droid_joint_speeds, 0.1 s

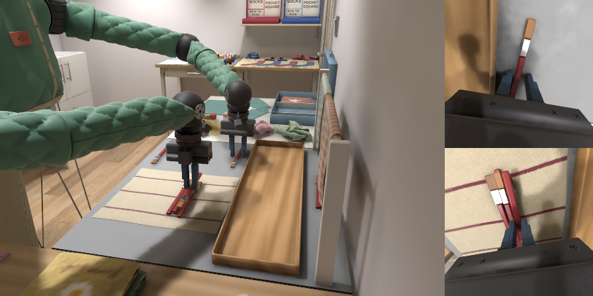R joints 64 52 -81 112 -110 85 -23, 689 -232 45, 0 -1 -100, 99 -11 0, 12. L joints 73 31 -91 93 -106 80 -35, 793 63 13, 0 -1 -100, -99 15 0, 27. Torso joints 717. Base. Camera 875 -1063 494, -11 92 -38, 99 12 -1

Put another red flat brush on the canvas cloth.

[-0.02, -0.02, -0.01, -0.01, -0.02, -0.02, 0.01, 0.92, 0.00, 0.00, 0.00, -0.01, 0.00, 0.00, 0.00, 0.75, 0.000, 0.000, 0.000, 0.00]
